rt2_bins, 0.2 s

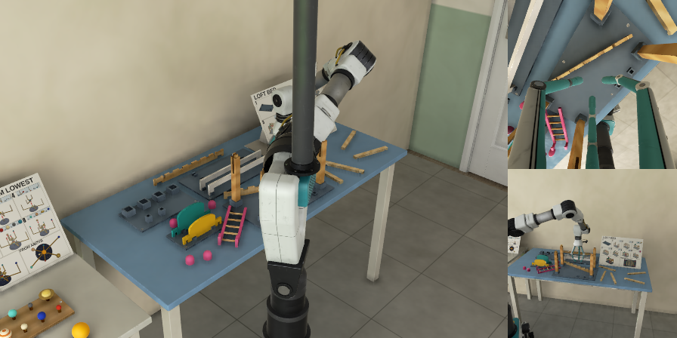R 160 -689 118, -1 0 -100, -91 41 1, 44, tips 0 -28 200, 25 14 200, -25 14 200. Base. Camera -216 1224 1296, 21 -83 -52, -97 -25 0

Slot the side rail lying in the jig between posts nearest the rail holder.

0 149 124 105 128 127 84 191 128 128 128 128 128 128 128 128 128 128 128 128
